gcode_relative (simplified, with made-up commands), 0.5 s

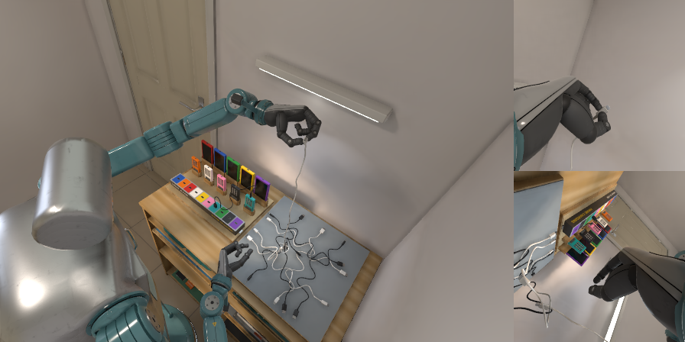R 449 -136 989, 100 -6 -3, 6 100 0, 0, tips 15 35 124, 16 58 125, 7 43 74. L 539 -193 1465, -29 -92 -27, -80 39 -45, 1, tips 19 -34 107, 19 -54 108, 6 -46 62. Base. Camera 128 -465 1843, 49 50 -71, 78 -62 9

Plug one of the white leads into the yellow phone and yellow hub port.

T1 G91 G1 X47.1 Y-50.2 Z-9.1 A0.4 B5.4 C-3.0 S17.0
T1 M100 (thumb) 0.0 -5.9 0.0
T1 M100 (index) -0.2 5.6 0.0
T2 G91 G1 X0.0 Y0.0 Z0.0 A0.0 B0.0 C0.0 S0.0
